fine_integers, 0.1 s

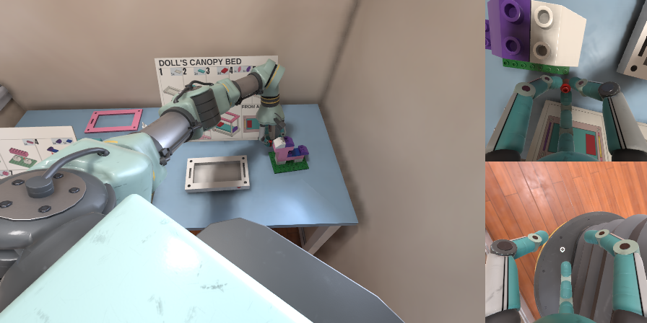R -93 -237 426, -54 12 -84, 23 97 -1, 60, tips 0 -38 147, 33 19 147, -33 19 147. L 589 263 837, -16 -20 -97, -98 16 13, 12, tips 0 14 145, 13 -8 146, -12 -7 147. Base. Head 34 54. Camera 85 42 1459, 49 33 -81, 56 -83 0
-9308,-23697,42571,-2939,-25441,-741,5985,0,-3763,14680,3301,1900,14679,-3298,1898,14678,58927,26289,83700,18858,-21864,684,1204,0,1354,14527,1264,-760,14599,-1198,-678,14651,0,0,0,5933,9397

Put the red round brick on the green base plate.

-9302,-23708,42566,-2938,-25448,-747,6016,0,-3807,14665,3310,1860,14692,-3311,1860,14691,58160,25060,82316,18853,-21849,683,0,0,983,14344,798,-505,14406,-806,-448,14382,2,-1,4,5931,9396
